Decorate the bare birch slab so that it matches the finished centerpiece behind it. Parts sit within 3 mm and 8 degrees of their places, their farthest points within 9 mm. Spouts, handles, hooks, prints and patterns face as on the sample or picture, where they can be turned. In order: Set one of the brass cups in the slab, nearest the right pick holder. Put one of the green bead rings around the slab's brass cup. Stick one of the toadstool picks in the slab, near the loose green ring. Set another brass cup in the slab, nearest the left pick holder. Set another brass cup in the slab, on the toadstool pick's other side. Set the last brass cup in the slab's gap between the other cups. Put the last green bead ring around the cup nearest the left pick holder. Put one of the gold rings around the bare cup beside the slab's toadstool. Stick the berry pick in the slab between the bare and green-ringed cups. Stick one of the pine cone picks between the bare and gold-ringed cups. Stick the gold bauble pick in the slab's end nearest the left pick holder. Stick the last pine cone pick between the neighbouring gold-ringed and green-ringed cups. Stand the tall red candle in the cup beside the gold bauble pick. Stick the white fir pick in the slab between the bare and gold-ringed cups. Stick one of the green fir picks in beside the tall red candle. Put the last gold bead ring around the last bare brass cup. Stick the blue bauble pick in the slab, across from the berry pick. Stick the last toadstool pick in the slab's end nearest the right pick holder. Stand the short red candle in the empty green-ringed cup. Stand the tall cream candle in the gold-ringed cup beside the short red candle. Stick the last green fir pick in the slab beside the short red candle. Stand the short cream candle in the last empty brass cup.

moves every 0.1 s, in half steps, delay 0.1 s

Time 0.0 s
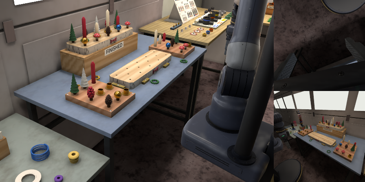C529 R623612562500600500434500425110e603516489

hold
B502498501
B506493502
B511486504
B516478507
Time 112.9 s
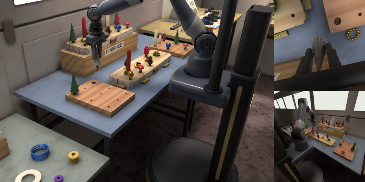C529 R458633581500600499449499414030e532533578

R566494585
R572494580
R576494576
R581496570
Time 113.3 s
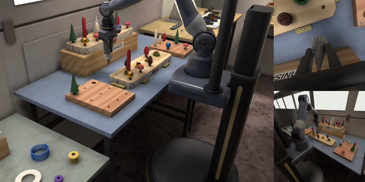C529 R470633597500600499449499414030e539528584

R585498566
R587500560
R589504556
R590508552
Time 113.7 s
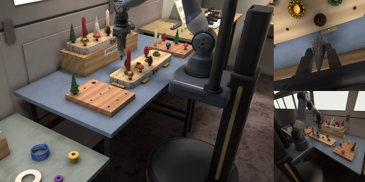C529 R490633613500600499449499414030e553521589

R586512548
R570516537
R547522524
R525522513
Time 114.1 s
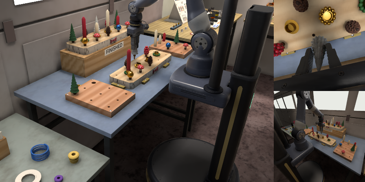C529 R505635622500600499449499414030e559519592

hold
hold
hold
hold
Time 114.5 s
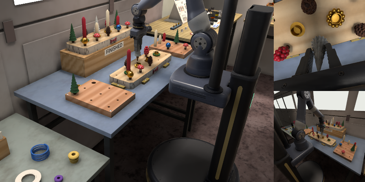C529 R508638624500600500449500414030e559520593

hold
R500500498
hold
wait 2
R500510500
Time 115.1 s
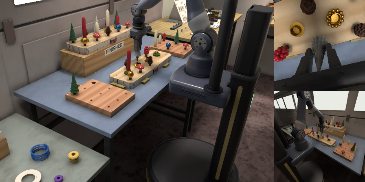C529 R508638623500600500449500414030e558520593

R500520500
R500524500
R502522500
R502522500
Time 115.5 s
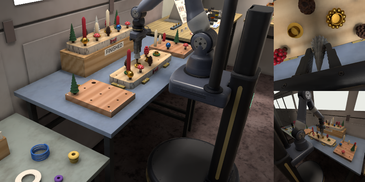C529 R508642623500600500449500414030e556521594

R502518500
R502510500
hold
R500500500
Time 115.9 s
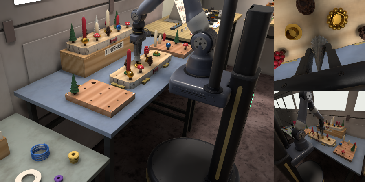C529 R508646624500600500449500414030e554522596

hold
R502500500500500502515
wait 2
R500500500
R500494500
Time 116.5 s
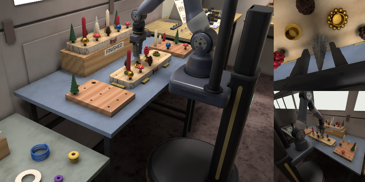C529 R508646624499600500449499414045e554522596

R500470500
R500442498
R494418492
R485404479
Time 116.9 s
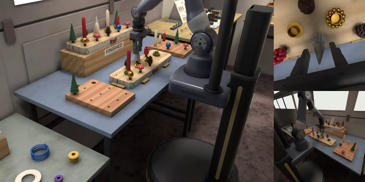C529 R507637623499600500449499414045e560519591

R470416457
R451434436
R440456423
R434474415
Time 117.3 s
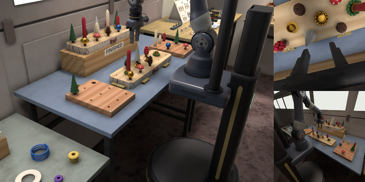C529 R499620612499600500449500414045e564516584

R432488413
R430496411
R432502411
R430506411
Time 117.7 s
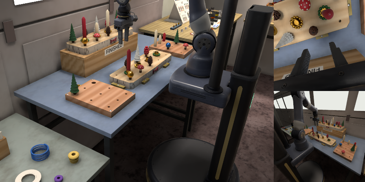C529 R484618593500600500449500414045e556519579

R430508413
R432510413
R432510411
R434510413
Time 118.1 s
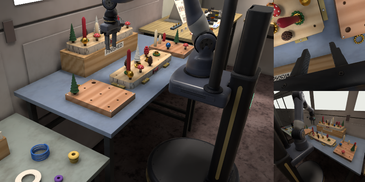C529 R471620576500600500449500414045e547523574

R432510413
R432510413
R432510413
R432510415
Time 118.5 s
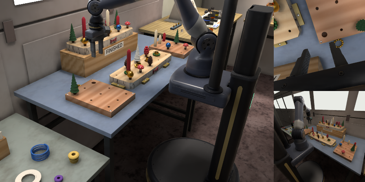C529 R456622556500600500449500414045e534532566

R434514415
R436524417
R441542425
R453560438
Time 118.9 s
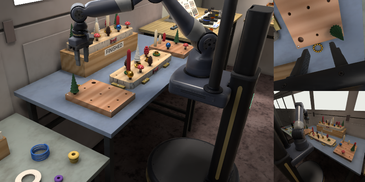C529 R442626537500600500449500414045e521546557

R472576461
R487584483
R496568498
R502546500
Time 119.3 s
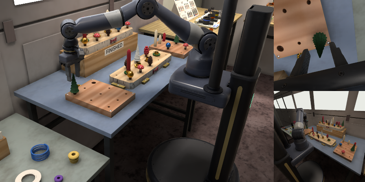C529 R434644527500600500449500414045e512562551

R504520500
R504506502500500500500
R502498502
hold
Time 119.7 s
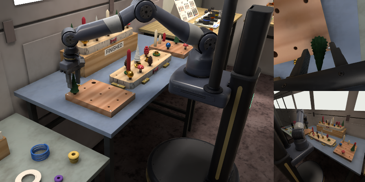C529 R434648527500600500449500414045e511563550

R502498500500500500496
hold
R504498500500500500496
hold
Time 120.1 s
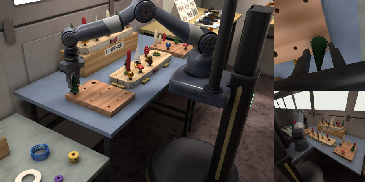C529 R434648527500600500449500414037e511563550

R502496502500500500496
hold
R502498500500500500496
hold
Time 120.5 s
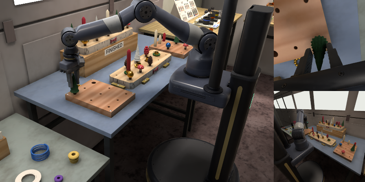C529 R434648528500600500449500414033e511563550

R502498500500500500496
hold
R502494502
R502476502
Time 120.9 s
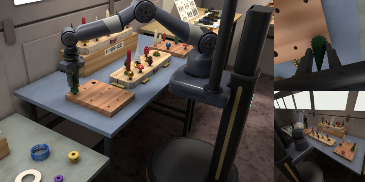C529 R434648527500600500449500414030e511564550

R506454502
R515446513
R531448529
R552460553
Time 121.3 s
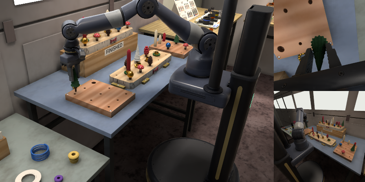C529 R436639529500600500449500414030e513559551

R569470571
R578478580
R580484582
R580490582
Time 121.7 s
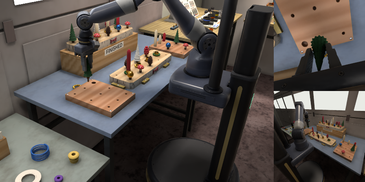C529 R450633545500600499449499414030e524542559

R580494584
R580496584
R578498582
R576504580
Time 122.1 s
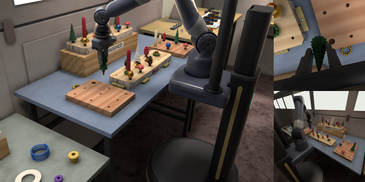C529 R467633563500600499449499414030e536530568

R569512571
R552522553
R531528531
R513518515
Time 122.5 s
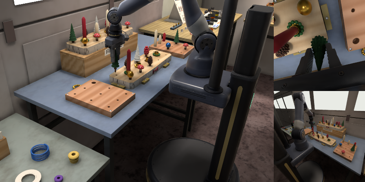C529 R479636576500600500449500414030e544524574

R506506504
hold
hold
R500502502
R498506502
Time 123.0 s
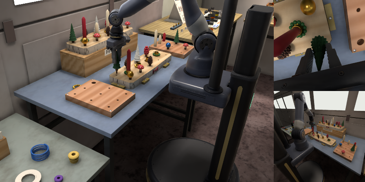C529 R480638577500600500449500414030e544525575

R500510502
R502514502
R502518500
R502522500
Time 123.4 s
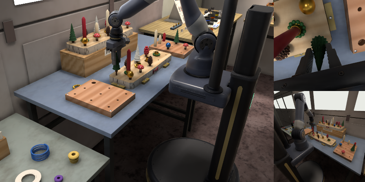C529 R480641577500600500449500414030e542526575

R502522500
R502518502
R502510502
R502502500
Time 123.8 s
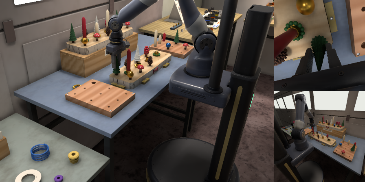C529 R480646577500600500449500414030e539527575

R502500500
hold
R502500500500500502515
hold
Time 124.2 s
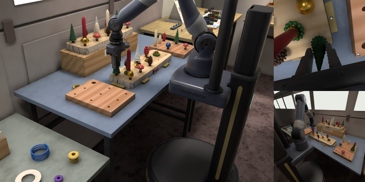C529 R480646577500600500449500414031e539527575

hold
hold
R502494502
R502472502
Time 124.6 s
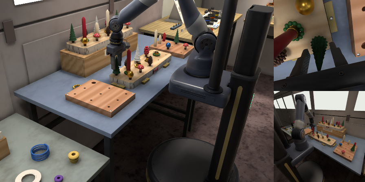C529 R480646577499600500449500414045e540527575

R500448502
R490442504
R474452507
R445476513
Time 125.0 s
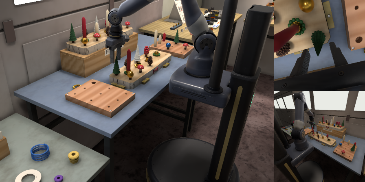C529 R477635578499600500449500414045e544525575

R419498518498500498515
R403516515
R398524503
R399532483502500502500
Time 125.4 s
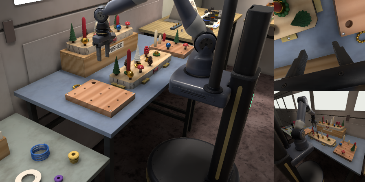C529 R460636580501600499449500414060e534532577

R408536462
R419538442
R431538427
R444542421
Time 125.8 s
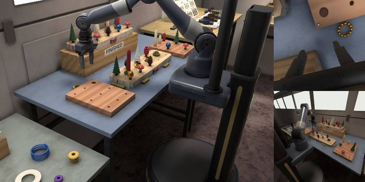C529 R440644571500600500449500414060e518548573

R456546422
R471544443
R486536467
R495520488
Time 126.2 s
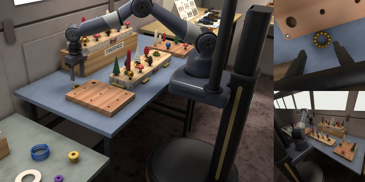C529 R431654556500600500449500414060e509562565

R500506496
hold
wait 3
R504496502
hold
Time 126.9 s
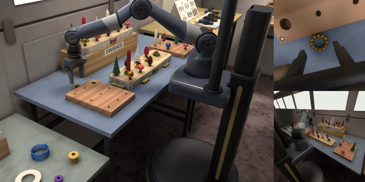C529 R431656555500600500449500414060e508564564

hold
hold
R502524500
R502546500
R502552500
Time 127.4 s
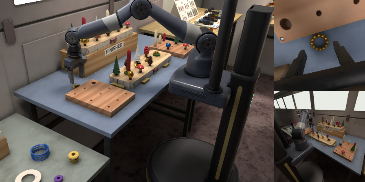C529 R431657555500600500449500414060e508564564

R502536502
R502520502
hold
hold
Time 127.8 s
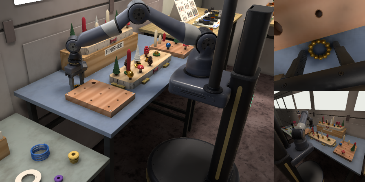C529 R431666555500600500449500414060e506569564

R504498500498500500460
R504498500498500500460
R502498500500500500460
R502498500500500500490
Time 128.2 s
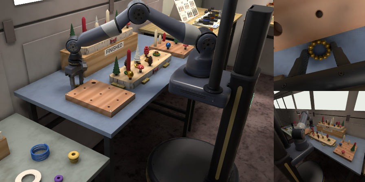C529 R431666555500600499449499414048e506569564

R502494500500500500490
R504470502500500500490
R506442504
R516416511500498500500
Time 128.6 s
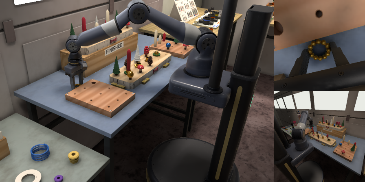C529 R431664555500600499449499414048e506568564

R529406521500494500500
R548416536500490500500
R568434551500486500500
R579452560500484500500
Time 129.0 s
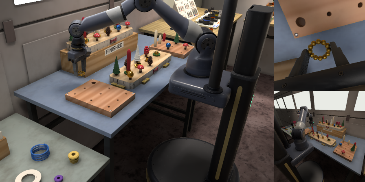C529 R437646560500600499452499412048e514553567

R583460564500484500500
R587464566500482498500
R585464564502482498500
R585464564502482500500
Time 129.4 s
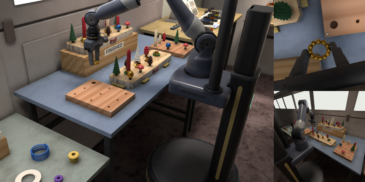C529 R454637574500600499464499407048e528537574

R585466566500482500500
R587466566500484498500
R587464566500484498500
R585464566500482500500
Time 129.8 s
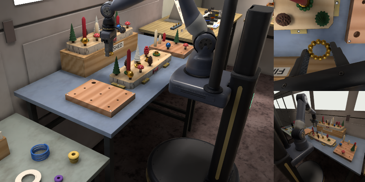C529 R474629590500600499478499403048e546523581

R585464566500482500500
R585468566502482498500
R585472566502482498500
R587478566500482500500
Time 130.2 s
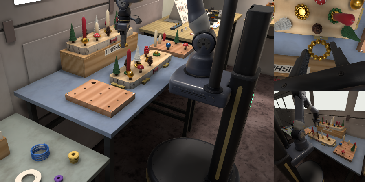C529 R492622604500600500492500400048e562517583

R587486568500482500500
R585502568500482498500
R583518566502484498500
R577544560502486498500
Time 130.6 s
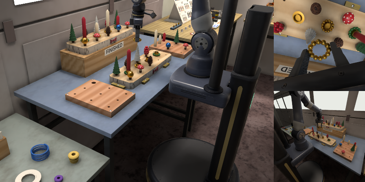C529 R511621619500600499505499400048e572515585

R566566551500486500500
R544588536500490500500
R529598525502494500500
R515586513
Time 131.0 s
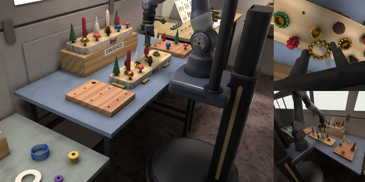C529 R523637629500600499514499401048e566518594

R508562504
R502532500500500500500
R502510500
hold
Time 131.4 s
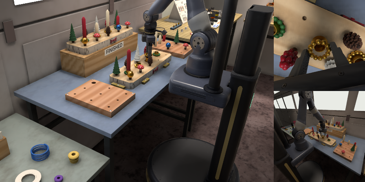C529 R524648630500600500515500401048e561520599

hold
R500500500
hold
R500502500
R498504500
